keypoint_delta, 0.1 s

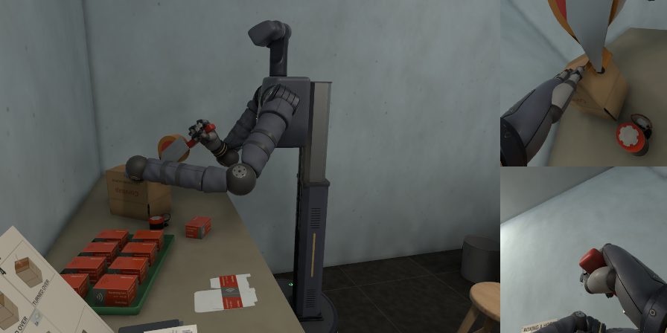R -183 158 1106, -40 -15 -90, -39 -86 32, 0, tips 19 60 107, 19 40 77, 4 27 75, -9 30 75, -19 26 73. L -382 388 1132, -15 92 37, 32 40 -86, 29, tips 56 -104 74, 26 -143 97, 4 -153 102, -18 -144 97, -39 -120 88. Base. Camera 1320, 0 25 97, 100 -1 0

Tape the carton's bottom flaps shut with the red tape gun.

R499499500500502500500502499t500517487i500496494m500499493r500501496l501499495 L499505502499495508508509483t500500500i500504504m499505506r500499500l499498497 B500500500
